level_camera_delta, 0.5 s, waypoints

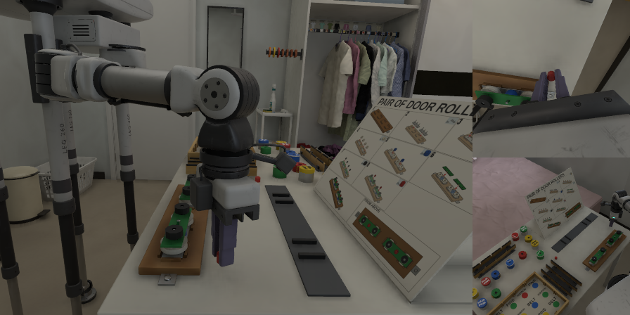R -10 233 355, 0 100 0, 44 0 -90, 15. Base. Camera 274, 1 25 97, 100 -4 0

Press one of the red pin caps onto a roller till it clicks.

R435461565500391500485 B500500500
